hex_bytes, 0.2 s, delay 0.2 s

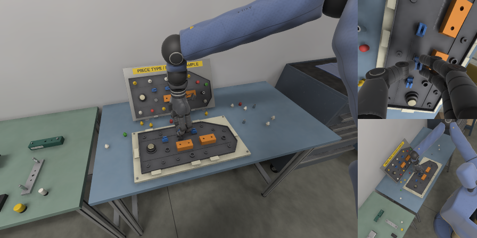R 7 528 495, 5 99 -11, 49 -12 -86, 6, tips 0 -15 175, 15 12 177, -15 15 178. Head -2 43. Camera 595, 0 68 73, 100 0 0

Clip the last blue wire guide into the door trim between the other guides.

80D8008327F07E8867FFF800800800800800800800800800800800
